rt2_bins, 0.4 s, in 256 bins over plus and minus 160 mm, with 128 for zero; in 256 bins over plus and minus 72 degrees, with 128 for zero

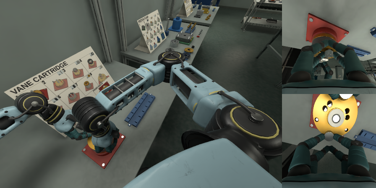R 301 -27 114, 0 0 -100, 68 -73 0, 17, tips 19 -16 130, 19 17 130, -19 6 130, -19 -4 131. L 405 34 105, -31 -35 -88, 76 -65 0, 0, tips 19 3 130, 19 -6 130, -19 -17 131, -19 17 131. Base. Camera 117 -46 574, 53 -38 -76, -58 -81 0

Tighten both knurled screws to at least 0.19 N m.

0 128 128 128 128 128 128 249 128 128 128 128 128 128 128 128 128 128 128 128 131 125 128 128 128 104 255 128 128 128 128 128 128 128 128 128 128 128 128 128 128 128
